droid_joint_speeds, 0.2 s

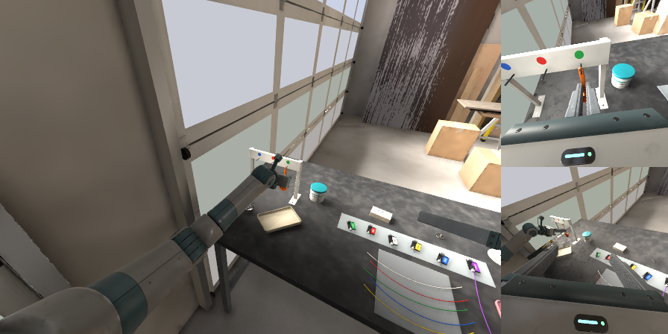R joints 25 39 7 132 -115 82 24, 603 -279 1134, 74 52 -42, 40 -85 -33, 128. L joints 49 14 -33 70 -162 51 19, 932 155 941, 84 -15 -52, -18 -98 0, 9. Torso joints 741. Camera 140 29 1488, 80 30 -53, 35 -94 0

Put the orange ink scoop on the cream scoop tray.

[0.00, 0.00, 0.00, 0.00, 0.00, 0.00, 0.00, 0.00, -0.11, 0.07, 0.02, 0.27, -0.03, 0.13, 0.06, 1.00, 0.000]
